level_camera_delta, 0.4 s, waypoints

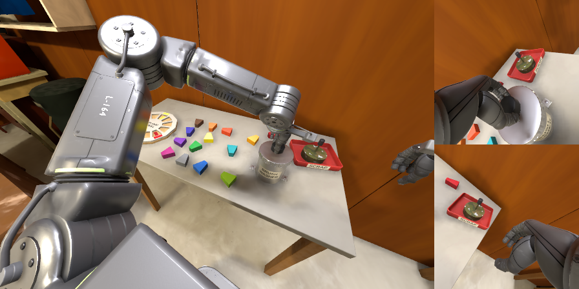R 446 291 211, 0 100 1, 53 -1 85, 32, tips 12 17 104, 18 62 105, 3 62 106, -11 63 103, -23 64 91. L 201 324 341, 0 100 0, -64 0 -77, 33, tips 14 -17 104, 18 -62 105, 4 -63 106, -10 -54 102, -23 -57 92. Base. Camera 467, 0 68 74, 100 0 0

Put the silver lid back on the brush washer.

R500500500500500500501t500499500i500500500m500500500r500500500 L498500499500586499485t500467487i499521493m501512496r500501500l500500500 B500500500
